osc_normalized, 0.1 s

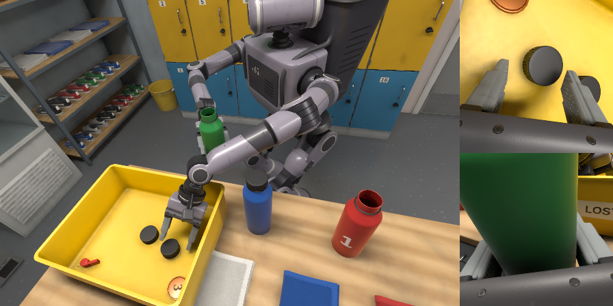R 481 251 112, 27 95 -17, 96 -27 0, 73. L 694 427 40, 58 22 -79, 69 -64 33, 64. Camera 643 783 645, -26 -66 -71, -88 46 -11

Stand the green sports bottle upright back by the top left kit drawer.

[0.000, 0.000, 0.000, 0.000, 0.000, 0.000, -0.33, 0.000, 0.000, 0.021, 0.000, 0.000, 0.000, -0.36]
